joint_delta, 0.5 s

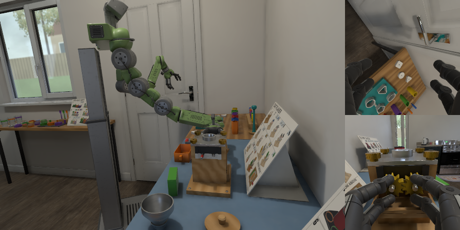R joints 20 23 14 38 53 121 -25, 408 -582 137, -48 -87 -3, -88 48 0, 24, tips 18 -20 147, 18 20 147, -18 20 146, -18 -20 146. L joints 29 -5 59 93 124 144 -57, 513 430 328, 52 27 -81, 72 38 59, 98, tips 19 57 147, 18 -57 147, -18 -57 147, -18 57 147. Torso joints 748. Base. Camera 49 -1425 466, 21 95 -21, 97 -24 -8

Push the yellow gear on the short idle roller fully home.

R471512498486484544480499t500500500i500500500m500500500r500500500 L500500500500500500500501t500500500i500500500m500500500r500500500 B500500500
